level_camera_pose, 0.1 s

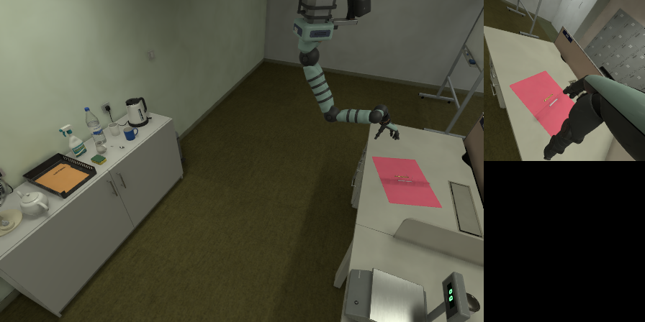R 918 994 1388, 0 100 0, 99 0 17, 96, tips 15 -12 123, 26 105 124, 5 106 125, -16 106 122, -40 102 103. Base. Camera 1386, 0 65 76, 100 0 0
R730749597500600500599500517096t500500500i500500500m500500500r500500500l500500500 B500500500

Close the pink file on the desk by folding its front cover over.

B483453560
